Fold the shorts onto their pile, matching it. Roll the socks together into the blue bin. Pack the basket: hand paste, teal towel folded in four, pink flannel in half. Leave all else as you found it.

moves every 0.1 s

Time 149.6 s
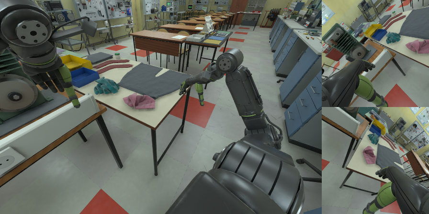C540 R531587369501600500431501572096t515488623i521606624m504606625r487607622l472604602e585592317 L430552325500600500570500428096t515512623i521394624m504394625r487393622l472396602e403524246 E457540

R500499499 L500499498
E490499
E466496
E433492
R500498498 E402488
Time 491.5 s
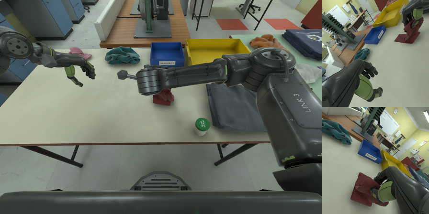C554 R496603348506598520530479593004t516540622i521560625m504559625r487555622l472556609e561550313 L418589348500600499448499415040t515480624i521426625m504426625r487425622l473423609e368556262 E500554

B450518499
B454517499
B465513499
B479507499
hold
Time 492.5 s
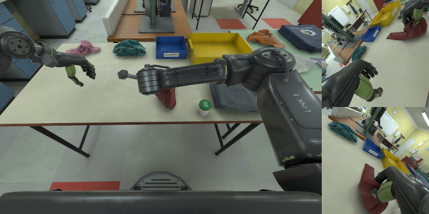C554 R496603349506598520530479593004t516540622i521560625m504559625r487555622l472556609e562551315 L418589349500600500448500415040t515480624i521426625m504426625r487425622l473423609e369556264 E500554

hold
hold
hold
hold
hold
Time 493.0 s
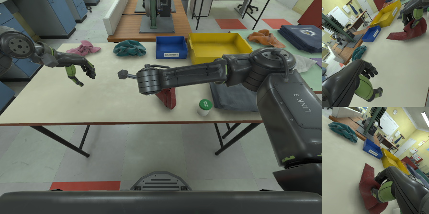C554 R496603350506598520530479593004t516540622i521560625m504559625r487555622l472556609e562551315 L418589349500600500448500415040t515480624i521426625m504426625r487425622l473423609e369556264 E500554

R499500493500503500500
R497502487499507500500
R495504483498509501500m500495498e483499502
R495505483498509501500e482494502
R495505483499509500500e481492501 Le500500500
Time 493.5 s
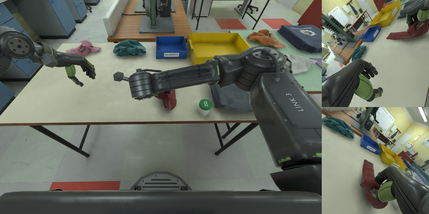C554 R494605344507598517541481589004t516540622i521560625m504559625r487555622l472556609e556550316 L418589349500600500448500415040t515480624i521426625m504426625r487425622l473423609e369556265 E500554

R495506482498510500500e480492500 Le500499500
R495506482498509501500r500499499e483494500
R495506483498507501500e483491499
R496507485498505501500e486491499
R496506487498504501500e488493499
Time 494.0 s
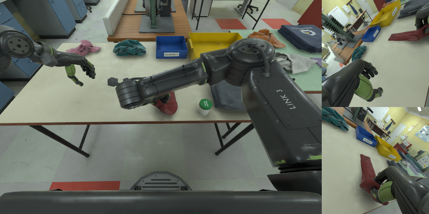C554 R491608335508599513554485583004t516540622i521560625m504559625r487554621l472556609e547546316 L418589349500600500448500415040t515480624i521426625m504426625r487425622l473423609e369556265 E500554

R498503492499503501500e491494499
Re498499500
hold
hold
R501499499
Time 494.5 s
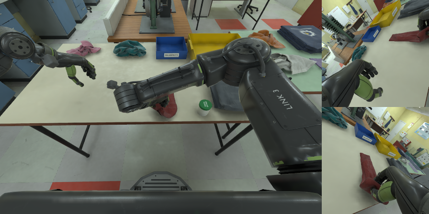C554 R491610333508599512556486582004t516540622i521560625m504559625r487554621l472556609e545545315 L418590349500600500448500415040t515480624i521426625m504426625r487425622l473423609e369556265 E500554

hold
hold
R505501503496498503500
R509503508492497505500
R511504510491496506500
R511504511490496507500
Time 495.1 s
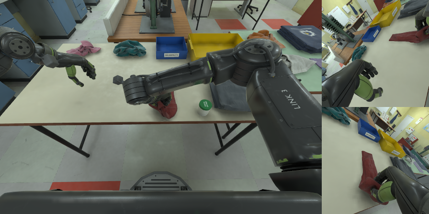C554 R493612335502600503553497585004t516540623i521560625m504558625r487554621l472556609e553546316 L419590349500600500448500415040t515480624i521426625m504426625r487425622l473423609e369556265 E500554

R511506511489496507500
R511506512489495507500
R511507513490495506500
R511508513490495506500
R510509512490495506500i500491497
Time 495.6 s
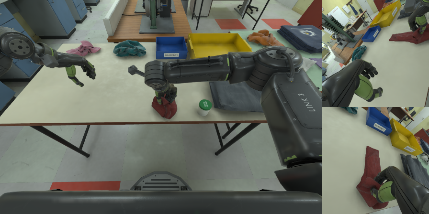C554 R498616342491598482545520587004t516540623i521560625m504558625r487554621l472556609e566550315 L418590349500600500448500415040t515480624i521426625m504426625r487425622l473423609e369556264 E500554

R510508513491495505500l500499500e512504498
R509508512493496504500
R508507511494496503500t500512496
R507507509495496503500i499491497
R506507508496497502500r500499500
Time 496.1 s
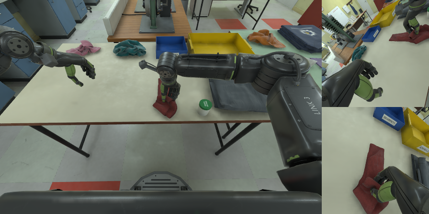C554 R502620348487593467536536586004t517540623i521559625m504558625r487554621l472555609e571553314 L418589349500600500448500415040t515480624i521426625m504426625r487425622l473423609e369556264 E500554

R504504504498498501500
Ri499490497
hold
hold
Rt500513495m500495498
R501499500501500500500
